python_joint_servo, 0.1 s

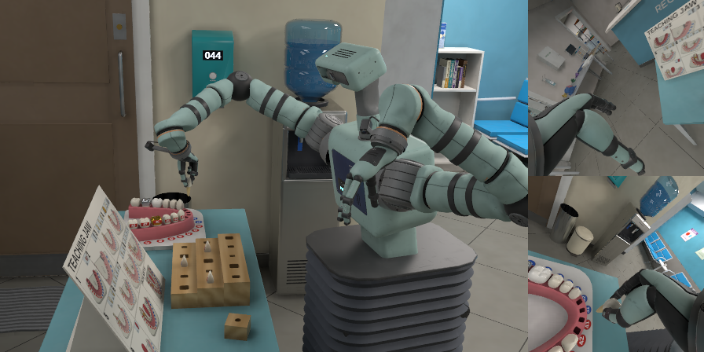R joints 122 65 -120 90 -112 129 -54, 488 -340 157, 0 1 -100, -73 -68 0, 5, tips 13 26 104, 13 51 105, 6 38 53. L joints 122 132 -67 127 139 -123 93, 318 448 360, 0 -1 -100, -86 -50 0, 81, tips 13 10 103, 18 -89 104, 3 -90 105. Torso joints 184. Base. Camera 770 1309 736, -29 -90 -32, -96 29 3
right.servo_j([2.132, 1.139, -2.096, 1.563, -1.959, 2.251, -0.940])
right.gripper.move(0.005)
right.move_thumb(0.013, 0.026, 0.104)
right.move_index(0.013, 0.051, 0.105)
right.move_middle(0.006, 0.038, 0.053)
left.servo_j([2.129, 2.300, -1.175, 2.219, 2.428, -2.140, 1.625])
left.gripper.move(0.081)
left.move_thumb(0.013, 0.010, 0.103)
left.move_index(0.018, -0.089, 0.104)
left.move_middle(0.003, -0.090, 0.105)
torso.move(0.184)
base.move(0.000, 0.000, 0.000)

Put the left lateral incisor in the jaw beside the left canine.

right.servo_j([2.023, 1.149, -2.079, 1.438, -1.913, 2.236, -0.844])
right.gripper.move(0.000)
right.move_thumb(0.014, 0.038, 0.101)
right.move_index(0.014, 0.040, 0.101)
right.move_middle(0.006, 0.038, 0.052)
left.servo_j([2.129, 2.302, -1.176, 2.219, 2.428, -2.140, 1.623])
